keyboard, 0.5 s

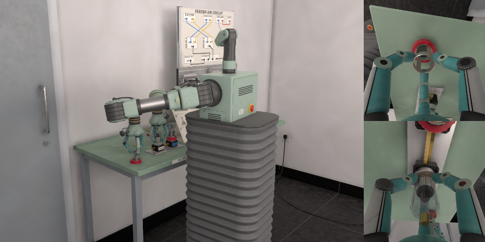R -138 559 1893, 0 100 0, 40 0 -92, 31, tips 0 -23 146, 20 12 146, -21 12 146. L -241 571 1716, 0 100 0, -99 0 10, 35, tips 0 25 146, 23 -14 146, -22 -13 146. Base. Camera 632, 0 23 97, 100 0 0

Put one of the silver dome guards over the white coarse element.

R> z11 thumb 0 -20 6 index 22 14 9 middle -20 12 7 L> x15
